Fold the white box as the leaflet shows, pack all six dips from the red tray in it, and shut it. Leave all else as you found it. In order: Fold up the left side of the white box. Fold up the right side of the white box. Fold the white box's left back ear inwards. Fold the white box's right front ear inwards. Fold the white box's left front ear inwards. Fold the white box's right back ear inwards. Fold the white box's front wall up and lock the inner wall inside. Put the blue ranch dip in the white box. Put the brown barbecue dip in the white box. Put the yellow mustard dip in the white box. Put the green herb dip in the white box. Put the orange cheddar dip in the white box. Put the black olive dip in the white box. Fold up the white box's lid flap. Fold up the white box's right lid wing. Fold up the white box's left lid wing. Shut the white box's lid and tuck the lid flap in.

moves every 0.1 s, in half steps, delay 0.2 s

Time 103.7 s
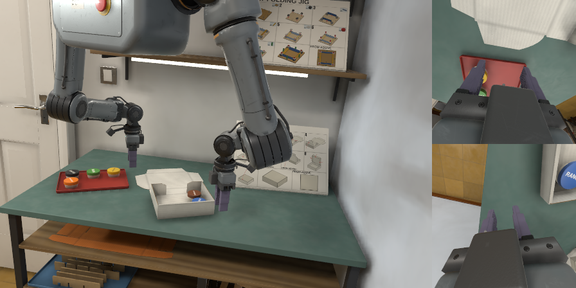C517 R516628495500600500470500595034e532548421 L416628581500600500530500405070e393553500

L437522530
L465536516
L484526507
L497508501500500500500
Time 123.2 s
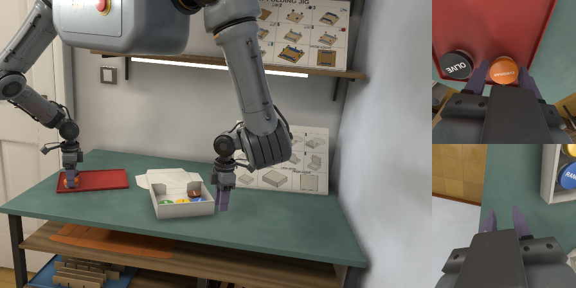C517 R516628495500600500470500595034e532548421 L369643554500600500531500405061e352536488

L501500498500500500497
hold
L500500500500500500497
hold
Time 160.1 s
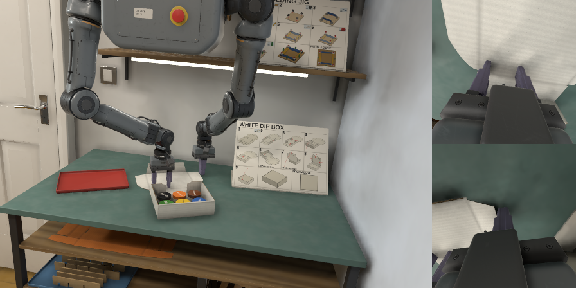C517 R496648610500600500595500531000e524549537 L456648568500600500595500531050e398553511

R489480497
R484474495
R478472494
R472472490
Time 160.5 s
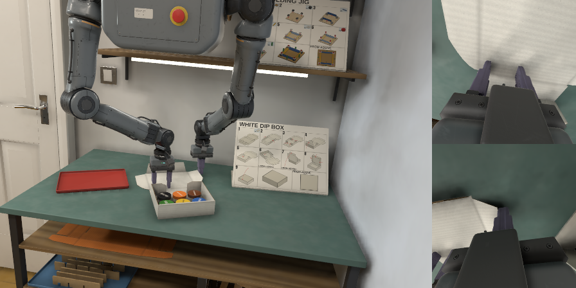C517 R494645610500600500595500531000e524549535 L456648568500600500595500531050e398553511

R464476488
R461484487
R460492485
R460502485
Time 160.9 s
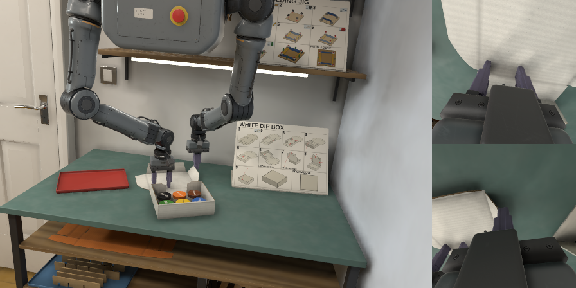C517 R488639608500600500595500531000e523550532 L456648568500600500595500531050e398553511

R463510486
R465516487
R471522489
R479524491
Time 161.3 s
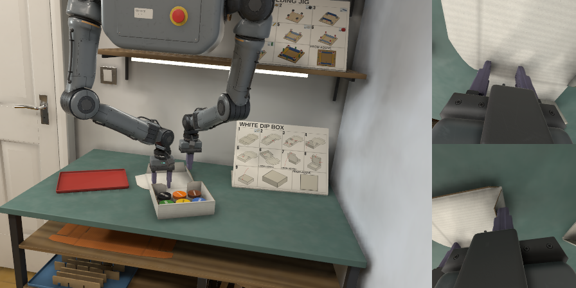C517 R480641605500600500595500531000e519550532 L456648568500600500595500531050e398553511

R485526494
R491524496
R496518497
hold
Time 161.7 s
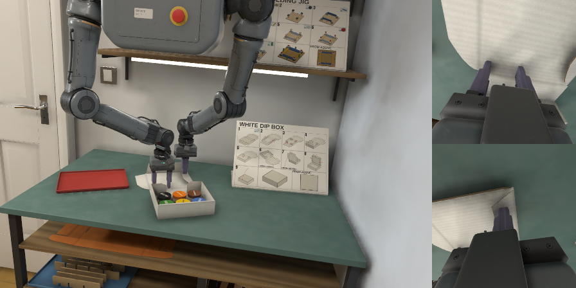C517 R476646604500600500595500531000e516549535 L456648568500600500595500531050e398553511

hold
hold
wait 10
R504494500
R510482501
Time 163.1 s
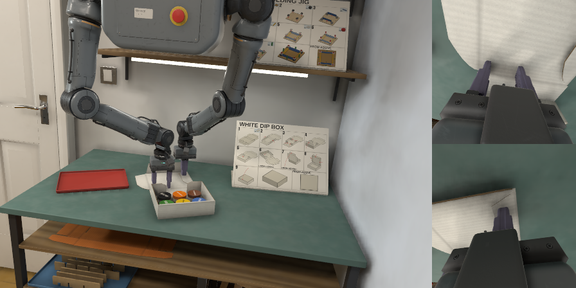C517 R476647604500600500595500531000e516549535 L456648568500600500595500531050e398553511

R515470503
R519462506 L498508501
R517454506 L498488501
R514448504500500500540 L498460501
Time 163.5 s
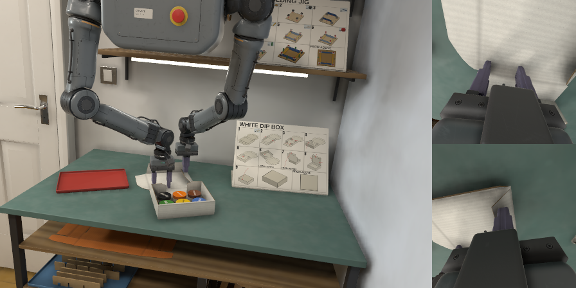C517 R479641604500600500595500531000e519550532 L456648568500600500595500531050e398553511

R511448494500500500540 L500428500
R508456482500500500540 L494414501500500500497
R504476466500500500540 L470430512
R498494451500500500540 L444452526
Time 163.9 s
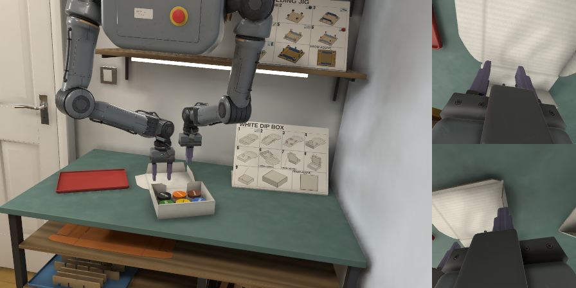C517 R481629603500600500595500532000e522552525 L456634568500600500595500531050e393552508

R494504444500500500537 L425476534
R497508445 L417494539
R497508445 L414500543501500502497
R497508445 L416502542
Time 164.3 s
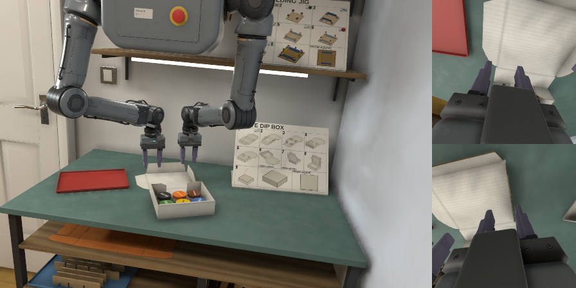C517 R481629591500600501595500532050e525554515 L440628575501600500595500531047e392551502

R496508447 L417512539500500500497
R498508451 L427526533
R498506460 L455540522501500502497e500506521
R498504471 L482546510e487504523
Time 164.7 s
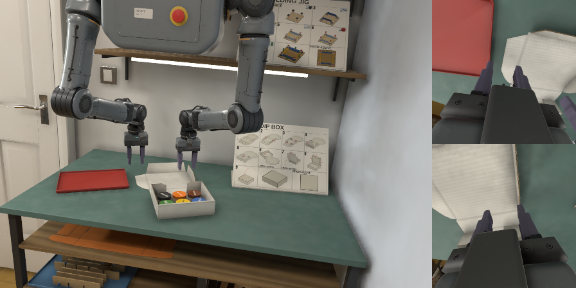C517 R480631579500600501595500532050e530554507 L421632585501600500595500531038e398551500

R498502485 L496530502500500500497e492502514
L500510500500500500500e496500505
L500502500500498500497
L500500500
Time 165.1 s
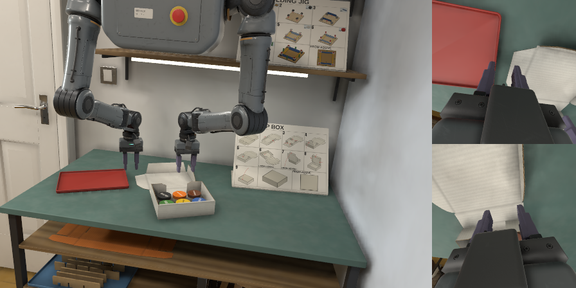C517 R480631576500600501595500532050e531554504 L420637585500600500595500531032e396551503

L500500500500500500497
hold
L500500500500500500497
hold
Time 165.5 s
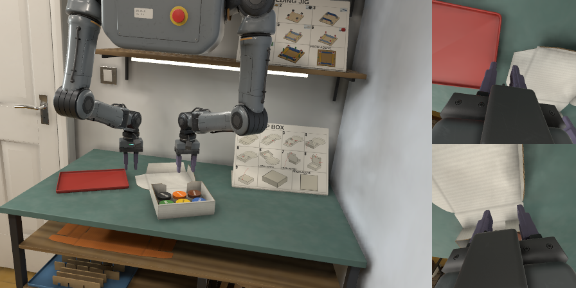C517 R480631576500600500595500532050e531554504 L420637585500600500595500532026e396551503

L500500500500500500497
hold
L500500500500500500497
hold
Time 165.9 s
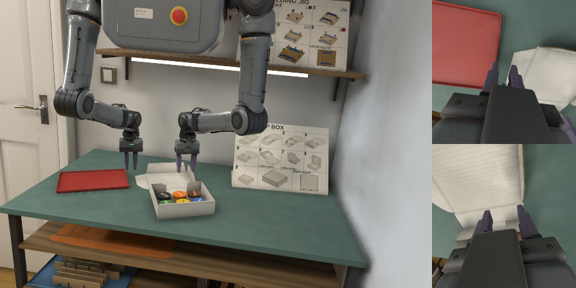C517 R480631576500600500595500532050e531554504 L420637585500600500595500532023e397551503

L500500500500500500497
hold
L500500500500500500497
R500510500 L501512502
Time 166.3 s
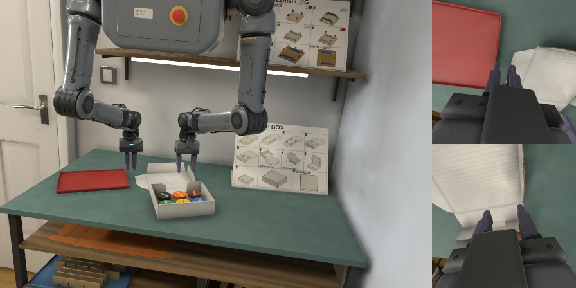C517 R480631576500600500595500532050e531554504 L420637585500600500595500532017e397551503

R500528500 L500532504501502502497
R499544503 L501544506
R497556504 L502544504500500500497
R499556503 L503536501
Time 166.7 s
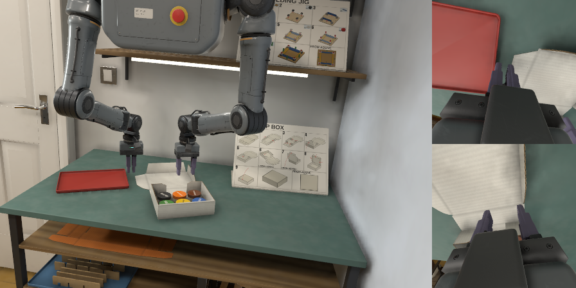C517 R480637576500600500595500532050e531554506 L420643586499600500595501531011e396552507

R500544500 L504524503502500499497
R498530501500502500500 L505514502
R500524500 L508506502
R502520499 L511504503
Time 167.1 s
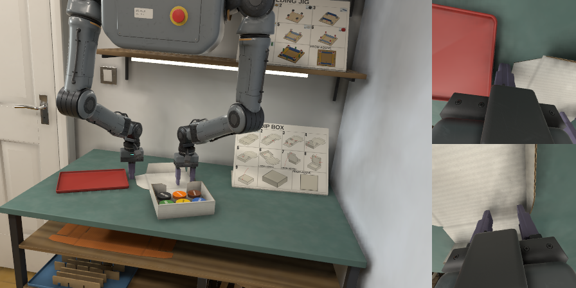C517 R479647576500600500595500531050e529554510 L421648586500600500595500531000e396553509

L516504505
L519504506
L521502505
L516500505
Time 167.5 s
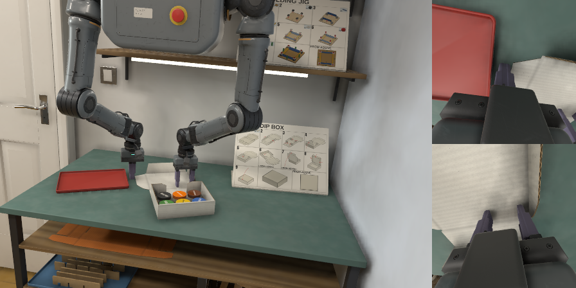C517 R479648576500600500595500531050e528554511 L422648587499600500595501531000e396553510

L511498503
L511492503
L513486502
L513484502
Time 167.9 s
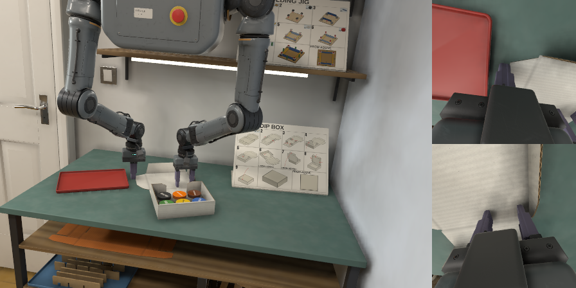C517 R479648576500600500595500531050e528554511 L422648587499600500595501531000e396553510

L515482503
L515480503
L518480504
L512486500
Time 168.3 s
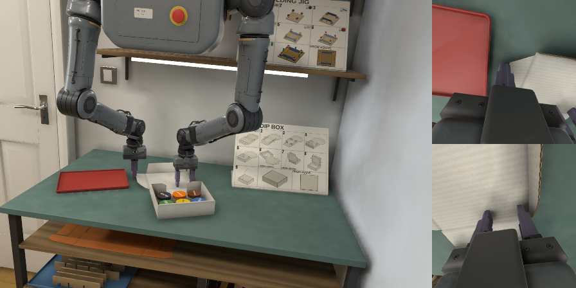C517 R479648576500600500595500530050e528554511 L423644587499600500595501531000e396553509

L495496496
L484510491
L483524494
L493528499
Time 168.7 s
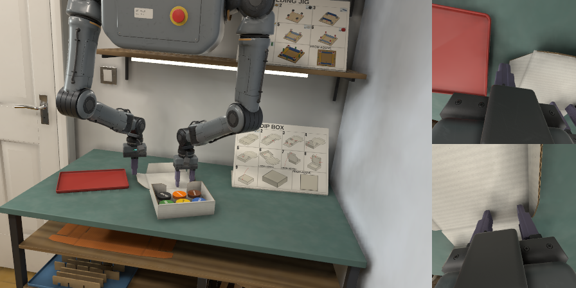C517 R479648576500600500595500530050e528554511 L422644587500600501595500531000e396552508

L509516504
L514502504
L512490505
L512478505
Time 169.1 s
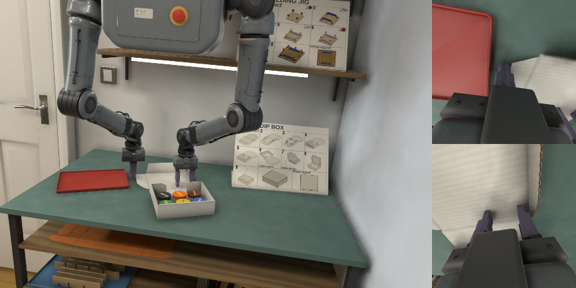C517 R479648576500600500595500530050e528554511 L423648587500600500595500531000e397553510

L520470507
L526470511
R503512501500498500500 L534472511
L539478513
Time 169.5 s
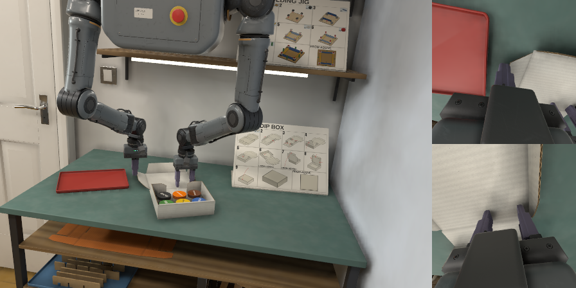C517 R479648576500600500595500530050e528554511 L425642588499600500595501531000e397553509

L543486515
L545498516
L541506512
L536510512
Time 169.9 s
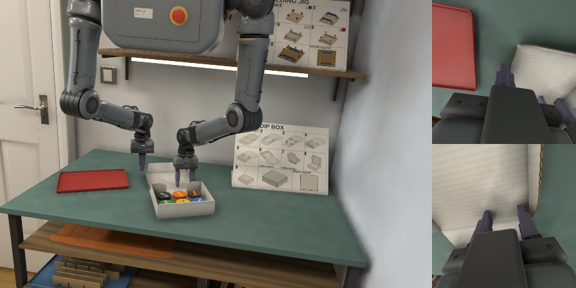C517 R479648576500600500595500530050e528554511 L433639590500600500595500531000e399553512

L533516509
L525522509
L520526507
L514526504
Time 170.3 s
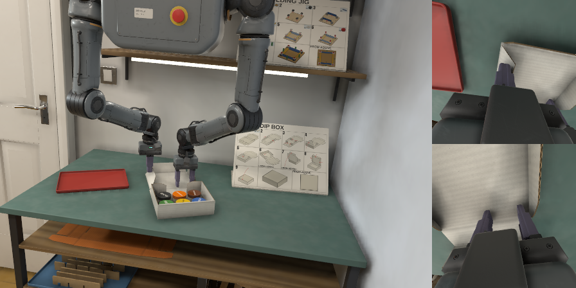C517 R479648576500600500595500530050e528554511 L440642593500600501595500531000e402554518

L508522502
L503514501
hold
hold
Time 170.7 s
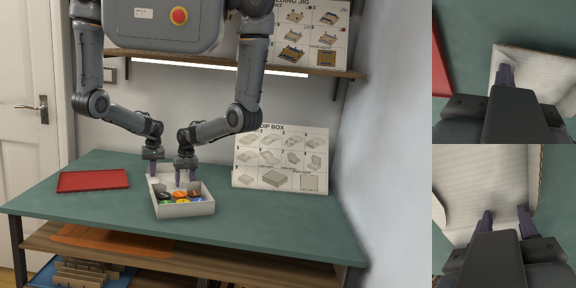C517 R479648576500600500595500530050e528554511 L442647593500600501595500531000e403554520

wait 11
L489480497
L480454493
L476430493
L480420497498498501540
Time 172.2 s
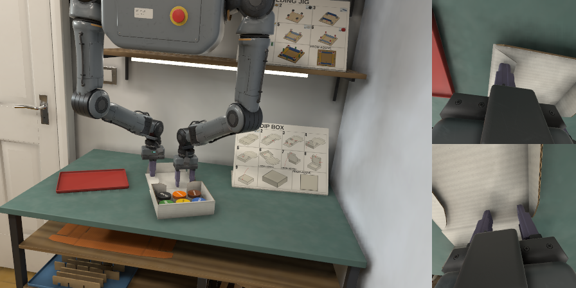C517 R479648576500600500595500530050e528554511 L441643593500600501595500531000e402554517

R502506499 L489434504498492501540
R502498499 L497458511500486500540
R502490499 L503474514500476500540
R502480499 L508480514498468501540
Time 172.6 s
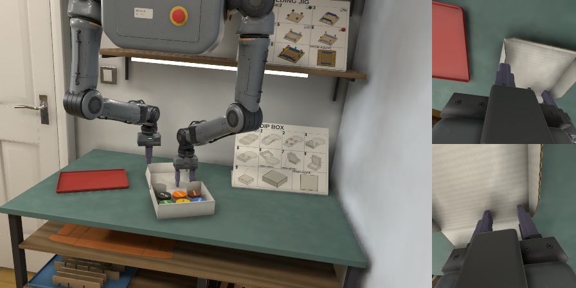C517 R479648576500600500595500531050e528554511 L437628593500600500593500536000e400554512

R503472501 L512484518498466501540
R502468499 L512486521498464501540
R500466500 L512488521498464501540
R498466501 L512488521498466501536
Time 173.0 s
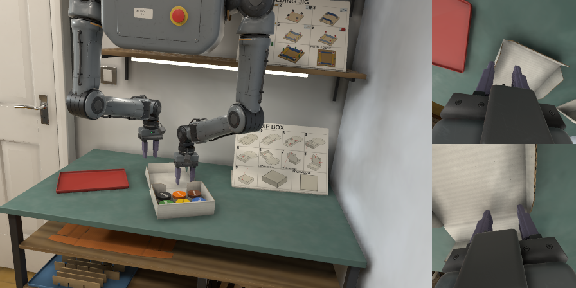C517 R480643576500600500595500531050e530554508 L439624596500600499583501556051e403554516

R500466500 L512488521498466501500
R501464502 L512486521498464501500
R502466504 L513486520500464500500
R505468509500500500491 L513488520501466502500
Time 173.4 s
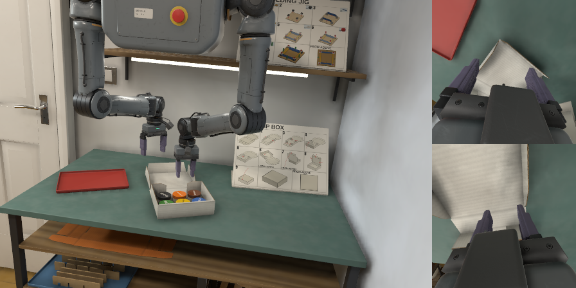C517 R480635576500600500595500531050e531554506 L442621601499600498564502577094e406554522

R509474516497500499500 L512488521498466501500
R513482523495500498500 L513488523498466501500
R514490529495500498491 L513488523498466501500
R516498530495500498491 L513486520498466501500
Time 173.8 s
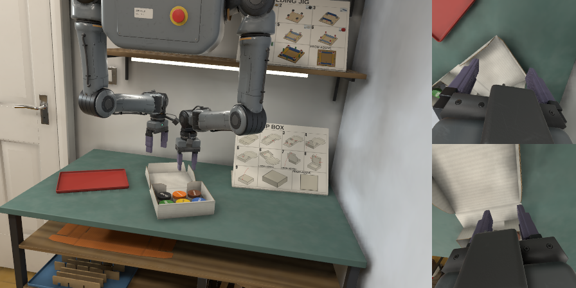C517 R481628579500600499595500531041e529554506 L445618606500600497541503591094e408554527

R517500532495500498491 L513486520500466500500
R517502532495500498494 L512488521500464500500
R514506529495500498500 L512488521498464501500
R511512524496500497500 L514486522498466501500
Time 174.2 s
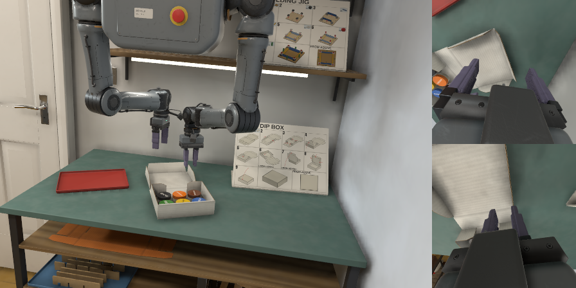C517 R485628586501600494595501531026e525554511 L448615611500600496511504599094e411553533

R510516518 L514486522498466501500
R505518509499500498500 L513488520498466501500
R502518504 L512488521500466500500
R501514502 L512488521500468500500
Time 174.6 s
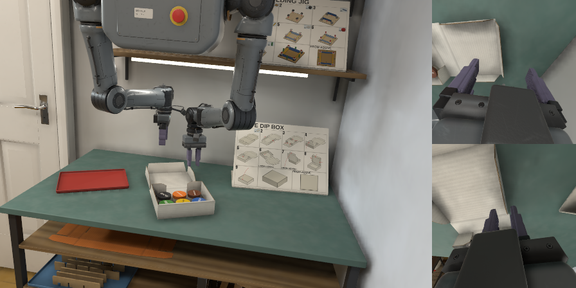C517 R487631590503600492595500531026e524554516 L451612615501600495488505599094e414552539

L507492512498480501500
R500502500
hold
hold
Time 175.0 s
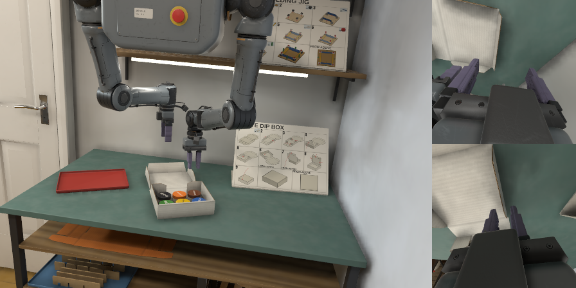C517 R487633591503600492595500531026e524553517 L453610619502600494469506595094e416551543

hold
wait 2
L501502497
hold
hold
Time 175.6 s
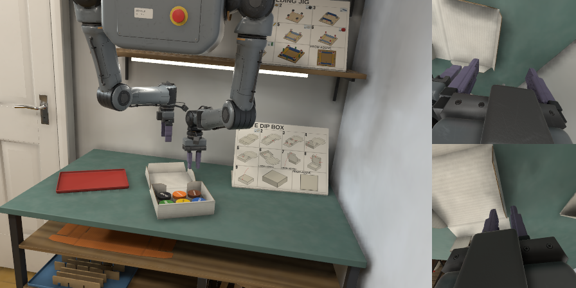C517 R487633591503600492595500531026e524553517 L452611618501600494469506595094e416551543

hold
R502520499
R504542498498500501500
R504548498
R502544499501500502491
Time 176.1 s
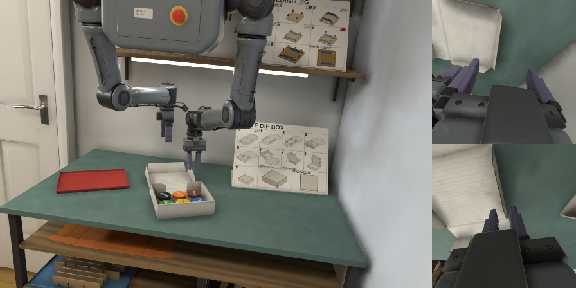C517 R488636590503600492595500531026e524553519 L453611618501600494469506595094e416551543

R503534496
R503522496 L500500500
R500512500
hold
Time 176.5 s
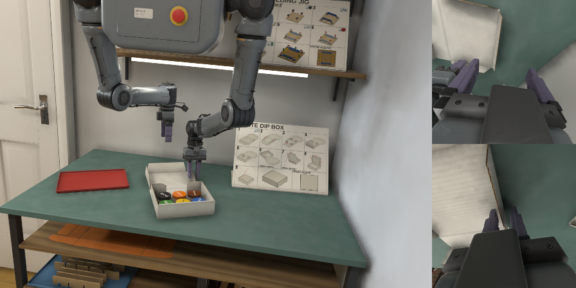C517 R488645590502600491595501531026e524553521 L453611618501600494469506595094e416551543

R500500500500500500496
R500500500500500500492
R500500500500500500494
R500498500500500500497
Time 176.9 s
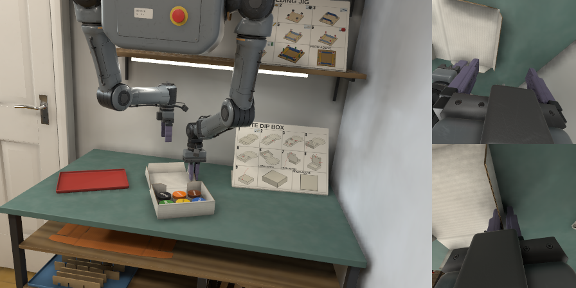C517 R488646590502600492595501531009e524553521 L453611618501600494469506595094e416551543

hold
R501500502502500499497
R503496501507500501500 L503500501
R502488499514500504500
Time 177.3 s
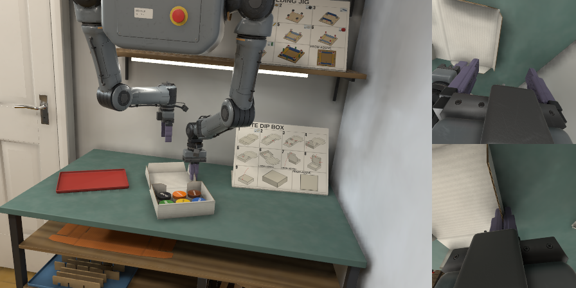C517 R488646590502600492595501531006e524553521 L453611618501600494469506595094e416551543

R503482496522500506500
R502478495528498510500
R502474492532498512500
R503472489534498511500
